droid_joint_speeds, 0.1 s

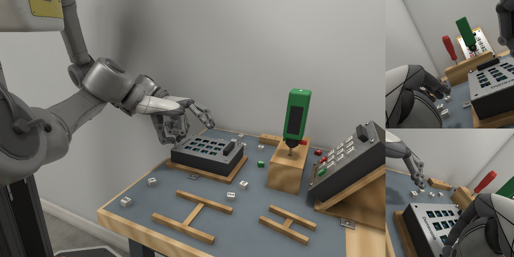R joints 15 41 -78 127 -29 -83 86, 416 -124 950, 24 -1 -97, 97 4 24, 0, tips 18 43 122, 19 59 125, 7 47 73, -11 44 65. L joints 0 25 -52 105 -30 -25 63, 483 12 920, 35 -41 -84, -80 34 -49, 104, tips 9 10 133, 25 -112 135, 6 -113 135, -11 -113 131. Torso joints 920. Base. Camera 361 -742 1230, 15 92 -36, 99 -16 1

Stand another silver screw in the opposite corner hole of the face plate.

[0.02, 0.27, -0.23, -0.16, -0.63, 0.60, 0.23, 1.00, 0.000, 0.000, 0.000, 0.000, 0.000, 0.000, 0.000, 0.000, 0.000, 0.000, 0.000, 0.000, 0.01, 0.00, 0.00, 0.01, 0.01, -0.01, 0.00, 0.00, 0.000, 0.000, 0.000, 0.000, 0.000, 0.000, 0.000, 0.000, 0.000, 0.000, 0.000, 0.000, -0.003, 0.000, 0.000, 0.00]
